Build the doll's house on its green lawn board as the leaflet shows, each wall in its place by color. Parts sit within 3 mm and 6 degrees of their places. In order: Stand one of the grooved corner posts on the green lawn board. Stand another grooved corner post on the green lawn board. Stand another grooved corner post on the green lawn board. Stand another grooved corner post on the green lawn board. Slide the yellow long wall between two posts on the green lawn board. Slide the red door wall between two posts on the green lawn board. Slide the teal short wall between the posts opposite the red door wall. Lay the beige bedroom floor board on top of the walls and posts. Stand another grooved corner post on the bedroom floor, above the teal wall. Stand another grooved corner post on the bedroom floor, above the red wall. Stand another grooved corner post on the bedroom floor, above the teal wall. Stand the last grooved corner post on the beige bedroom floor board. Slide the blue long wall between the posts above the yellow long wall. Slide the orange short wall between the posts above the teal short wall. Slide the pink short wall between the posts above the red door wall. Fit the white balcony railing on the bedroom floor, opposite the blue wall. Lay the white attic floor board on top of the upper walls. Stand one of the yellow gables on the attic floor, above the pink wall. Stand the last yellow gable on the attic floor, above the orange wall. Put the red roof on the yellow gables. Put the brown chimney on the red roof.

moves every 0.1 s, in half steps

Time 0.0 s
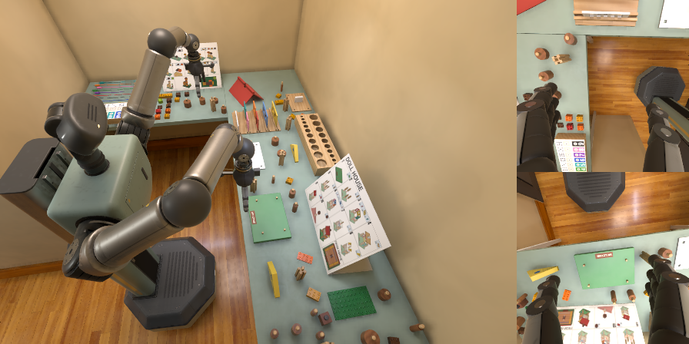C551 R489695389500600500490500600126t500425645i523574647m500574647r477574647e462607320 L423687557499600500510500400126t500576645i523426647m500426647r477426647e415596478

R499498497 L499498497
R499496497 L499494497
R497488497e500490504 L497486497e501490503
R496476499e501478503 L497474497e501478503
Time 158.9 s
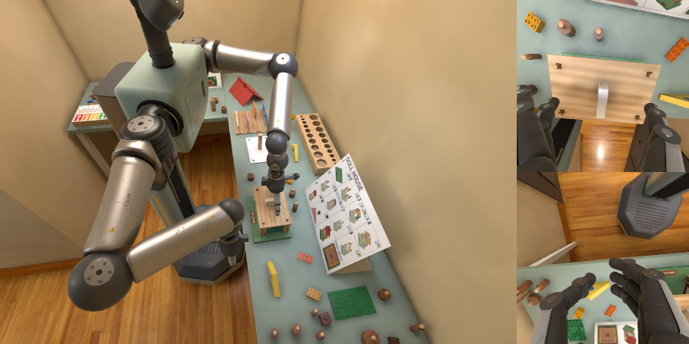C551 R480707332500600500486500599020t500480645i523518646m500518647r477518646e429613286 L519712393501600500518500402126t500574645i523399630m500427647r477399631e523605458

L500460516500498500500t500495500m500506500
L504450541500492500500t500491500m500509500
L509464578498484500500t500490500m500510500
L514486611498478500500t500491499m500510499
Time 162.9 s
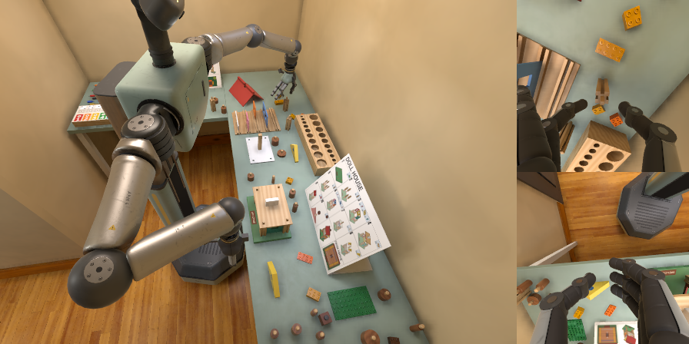C551 R480707332500600499486501599020t500480645i523518646m500518647r477518646e429613286 L550723601500600500584500554046t500533645i523398630m500469647r477397629e495620558

hold
L496496497
L497496495
L499496496
hold
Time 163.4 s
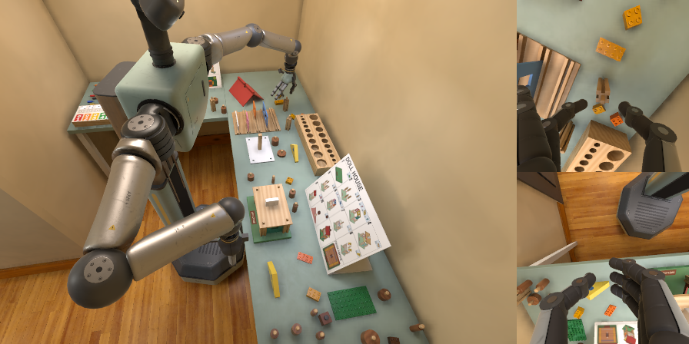C551 R480707332500600499486501599020t500480645i523518646m500518647r477518646e429613286 L550722600500600500584500554046t500533645i523398630m500469647r477397629e494619559

hold
L496498497
L496500497t500499500m500501500
L498520498t500495500m500504500
L499546494t500494499i500500499m500509498r500501501
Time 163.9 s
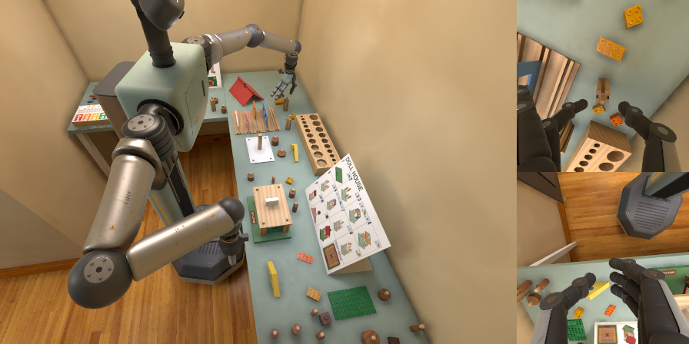C551 R480707332500600499486501599020t500480645i523518646m500518647r477518646e429613286 L550724600500600500584500554044t500532645i523398630m500470647r477397629e495620558

L499552494t500499500i500499499m500501500r500500501
L499546496t500498500m500501500
L499532496t500492499i500499499m500511498r500502502
L498520498t500499500i500497498m500500501r500500499
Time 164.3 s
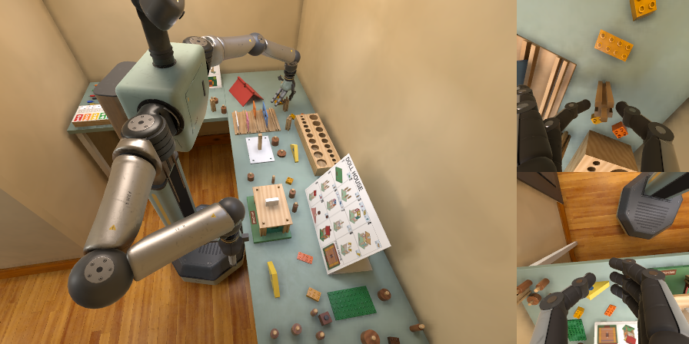C551 R480707332500600499486501599020t500480645i523518646m500518647r477518646e429613286 L550734599500600500584500554034t500527645i523400632m500476646r477398630e498628554

L498508498i500497497r500499499
Lm500494501r500498498
Lr500496497
Lr500497497
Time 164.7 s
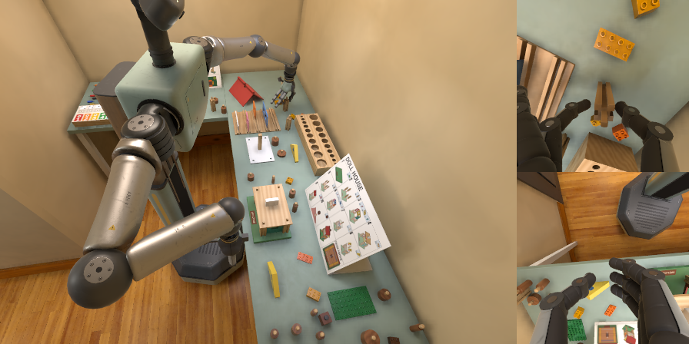C551 R480707332500600499486501599020t500480645i523518646m500518647r477518646e429613286 L550736599500600500584500554036t500527645i523397629m500474647r477399631e498629553

Lt500499500m500502500r500498498
L496498501t500496500m500505500
L495498505
Lt500496500m500505500
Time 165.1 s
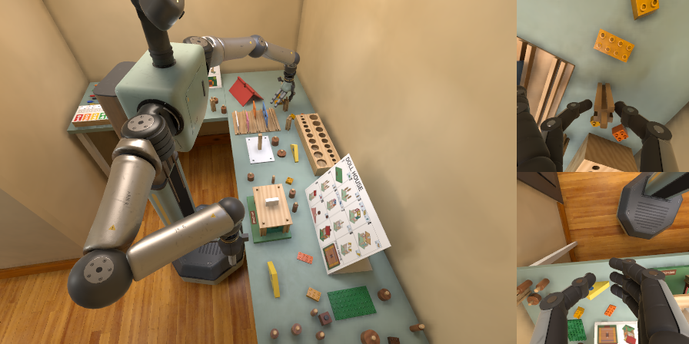C551 R480707332500600499486501599020t500480645i523518646m500518647r477518646e429613286 L550736600500600500584500554030t500525644i523397629m500477646r477397629e499630553

Lt500496500m500505500
L498496498t500496500m500505500
Lt500496500m500505500
Lt500499500i500501501m500504499r500501501
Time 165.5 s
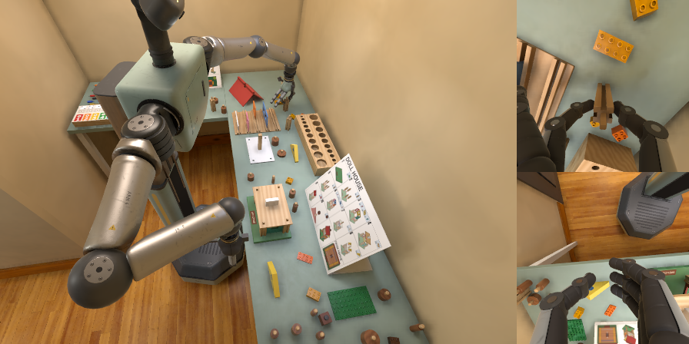C551 R480707332500600499486501599020t500480645i523518646m500518647r477518646e429613286 L550736600500600500584500554023t500522645i523397629m500481647r477397629e499630553

Lt500492497i500504504m500514494r500505504
Lt500485494i500506505m500524489r500506505
Lt500482492i500506505m500526487r500506505
Lt500481493i500506505m500527488r500506505
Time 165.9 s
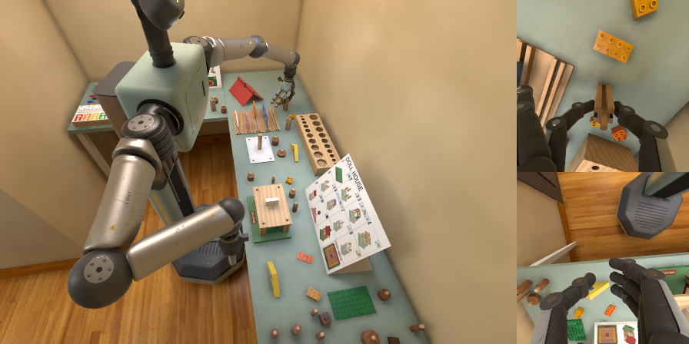C551 R480707332500600499486501599020t500480645i523518646m500518647r477518646e429613286 L550736600500600500584500554019t500520644i523402633m500484646r477402633e499630553

L498494498i500506505m500527487r500506505
L498462498t500482493i500507505m500528487r500507505
L497426495500502500500m500528486r500507504
L493398481500506498500r500505503
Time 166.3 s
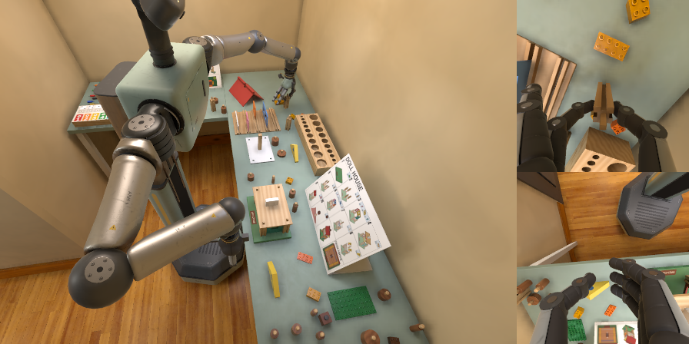C551 R481707332500600499486501599020t500480645i523518646m500518647r477518646e429613286 L550728600500600500584500553019t500520644i523410639m500484646r477411639e496623557

L490390458500510500500t500480492i500505503m500530485r500506503
L488402428500516500500t500479491i500505503m500532483r500507504
L487428397502524500500t500477490i500505503m500534481
Re504502501 L486452377502530500500i500504502r500505503e461474521
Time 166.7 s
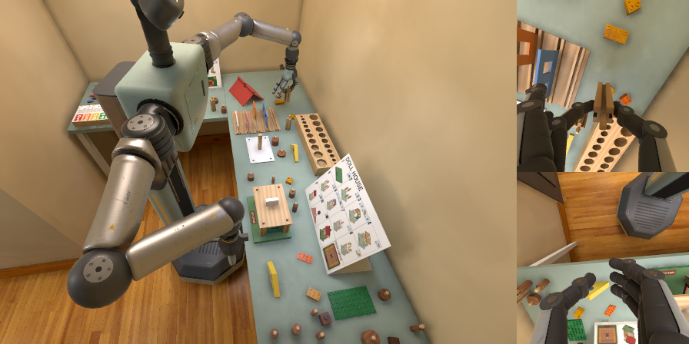C551 R480707332500600499486501599020t500480645i523518646m500518647r477518646e429613286 L549710588501600500589499545018t500519644i523414642m500484646r477417643e481610567

L487470369500530502500
L485478364498532502500
L483482366498534502500t500478490i500502501
L483482366500536502500
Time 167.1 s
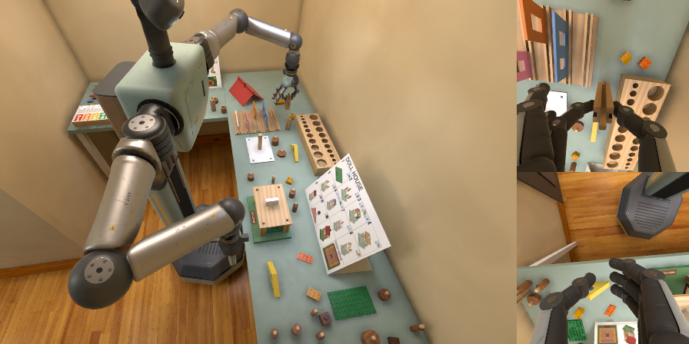C551 R480707332500600499486501599020t500480645i523518646m500518647r477518646e429613286 L547704560501600501597499523018t500519644i523418643m500484646r477420645e478608569

L483480364500536500500
L483480368498536500500t500480491i500502501m500531484r500500499e535484481
L483482368498538502500t500481492i500502501e548480473
L485482368500540502500t500480491r500501500e562482461
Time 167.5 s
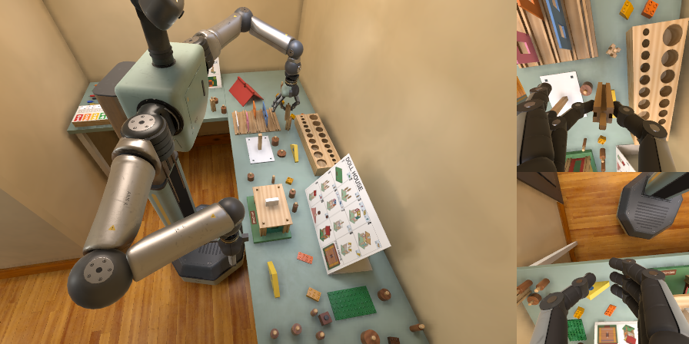C551 R480707332500600499486501599020t500480645i523518646m500518647r477518646e429613286 L543699527501600501600499491018t500519644i523420644m500484646r477421645e486605565

L485482368500540502500t500478490m500534481r500501501e567478453
L483482368500540502500e571468444
L483482368500540500500e572464434
L485480366498542500500r500501500e574472422
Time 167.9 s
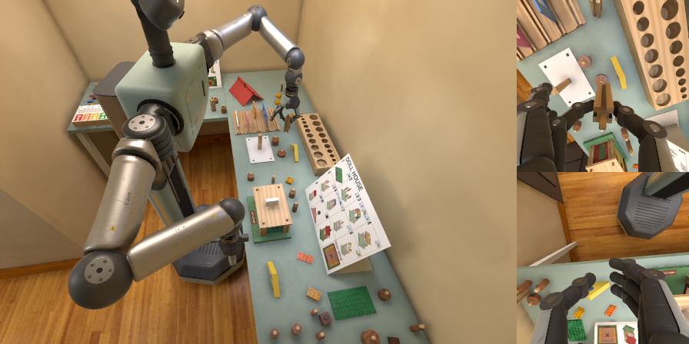C551 R480707332500600499486501599020t500480645i523518646m500518647r477518646e429613286 L541696498501600501592500462018t500519644i523420645m500484646r477422645e501599552

L483480368498542502500t500482493i500501500m500528487e572466411
L483482368500540502500t500485494m500524489r500501500e569458399
L485480368500540500500t500490496i500502501m500518493r500501500e563464390
L487480371500540500500i500502501e554478391
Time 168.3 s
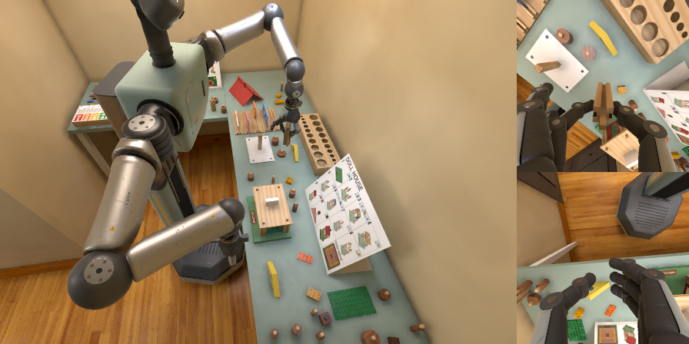C551 R480707332500600499486501599020t500480645i523518646m500518647r477518646e429613286 L538692468500600501576500435019t500520644i523422645m500483646r477423646e516591531

L485482370500540500500e547484388
L485482370498538500500i500501500m500518493r500499500e535482382
L485482370498536502500
L485480368500536500500
